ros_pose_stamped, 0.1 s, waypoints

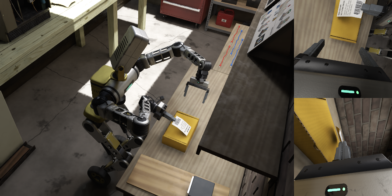R 439 -43 133, 98 -6 -21, 21 0 98, 0. L 498 124 200, 0 -42 -91, -100 0 0, 110. Base. Camera 713 -1107 1347, -28 66 -70, 90 44 5
right_pose: {position: {x: 0.4392, y: -0.0431, z: 0.1327}, orientation: {x: 0.564, y: 0.534, z: 0.429, w: 0.461}}
right_gripper: {position: 0.0000}
left_pose: {position: {x: 0.4985, y: 0.1244, z: 0.2001}, orientation: {x: 0.691, y: -0.689, z: 0.152, w: 0.154}}
left_gripper: {position: 0.1100}
base: {forward: 0.0000, left: 0.0000, turn_left: 0.000}

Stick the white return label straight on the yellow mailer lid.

right_pose: {position: {x: 0.4393, y: -0.0433, z: 0.1207}, orientation: {x: 0.562, y: 0.538, z: 0.429, w: 0.459}}
left_pose: {position: {x: 0.5047, y: 0.0918, z: 0.1851}, orientation: {x: 0.693, y: -0.688, z: 0.152, w: 0.153}}
left_gripper: {position: 0.0700}
base: {forward: 0.0006, left: 0.0000, turn_left: 0.000}
